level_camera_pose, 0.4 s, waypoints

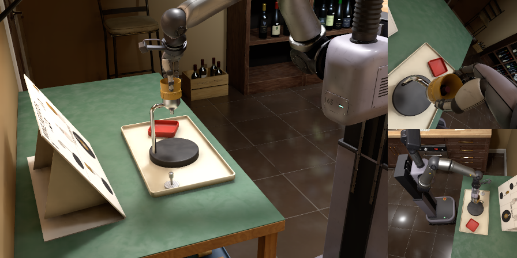R -77 433 1140, 3 99 -14, -18 14 97, 51, tips 14 10 105, 18 73 105, 3 73 105, -11 67 102. Base. Camera 666, -1 45 89, 100 3 0
R481608535503599486482514597051t500500500i500500500m500500500r500500500 B500500500

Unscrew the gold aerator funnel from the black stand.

R481608535514599495406514532036t502539487i499473496m501484498r500494499
